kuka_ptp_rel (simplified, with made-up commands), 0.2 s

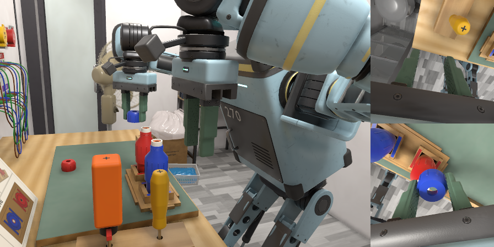R joints 125 15 -83 96 -80 99 -142, 452 -16 209, 0 -1 -100, 70 -71 1, 41. L joints 132 67 -82 109 -76 110 -132, 431 365 256, -1 1 -100, 5 -100 -1, 39. Torso joints 423. Base. Camera 593 705 383, -37 -90 -25, -93 37 5

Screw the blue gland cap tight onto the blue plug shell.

R: PTP_REL {A1 0.56, A2 -8.06, A3 0.32, A4 -5.06, A5 0.21, A6 -0.50, A7 -7.98}
R: GRIP(36.0)
L: PTP_REL {A1 0.20, A2 -0.06, A3 0.11, A4 -0.05, A5 0.10, A6 0.17, A7 0.05}
SET_torso({t1 -1.1})
